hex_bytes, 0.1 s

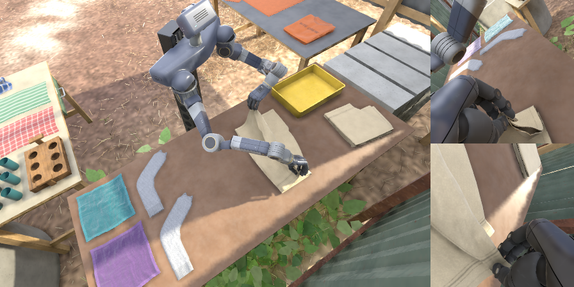R 316 1065 479, 18 89 -43, 85 8 53, 1, tips 17 44 122, 21 61 125, 4 59 125, -13 55 122, -28 57 109. L 126 987 877, -16 98 -10, 81 19 55, 0, tips 14 -51 120, 27 -56 125, 4 -61 126, -12 -54 122, -28 -54 109. Base. Camera 1959, -8 84 54, 100 9 0

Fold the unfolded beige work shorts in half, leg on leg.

80D83A8278117E37FEFFF8008008008008008008008008008008008008008008007F58808418108177FDFFF800800800800800800800800800800800800800800800800800800
